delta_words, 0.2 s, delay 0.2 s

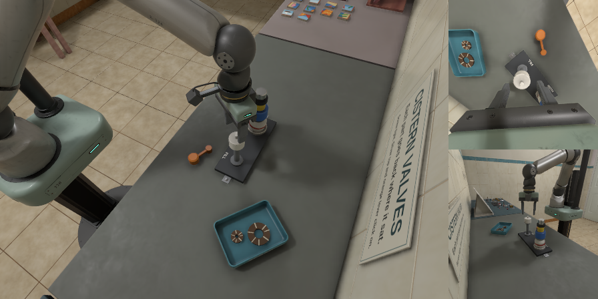R 7 477 378, 1 100 0, -45 0 89, 58. Camera 646, -4 83 55, 100 4 0

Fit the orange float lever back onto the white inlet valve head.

R left 54 down 2 away 30 ccw 6 close 12
